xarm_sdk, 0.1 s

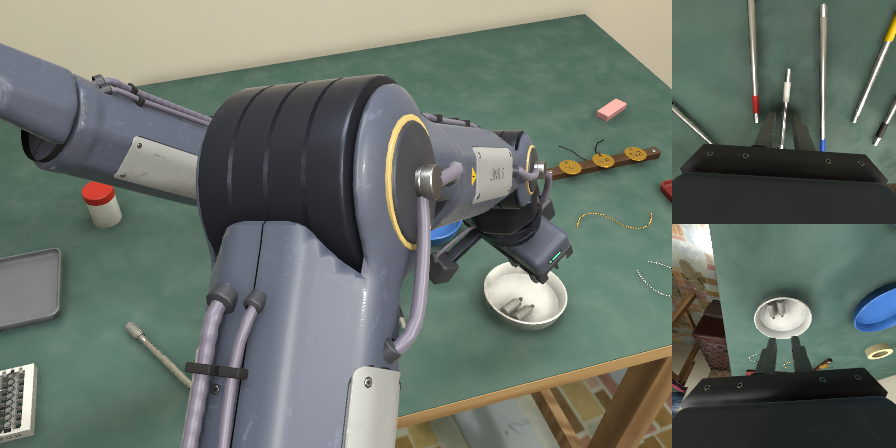R 687 -229 78, 41 -23 -88, 50 87 0, 21. L 542 29 13, 0 -1 -100, 56 -83 1, 24. Camera 131 -233 655, 65 29 -70, 38 -92 -2
right.set_servo_cartesian([686.7, -228.5, 78.4, 180.0, 28.0, 150.0])
right.set_gripper_position(160)
left.set_servo_cartesian([542.3, 29.2, 13.4, 179.7, 0.2, 34.2])
left.set_gripper_position(183)

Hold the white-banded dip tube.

right.set_servo_cartesian([686.7, -228.5, 78.6, 180.0, 28.0, 150.0])
left.set_servo_cartesian([541.6, 29.0, 13.6, 179.8, -0.1, 34.2])
left.set_gripper_position(0)
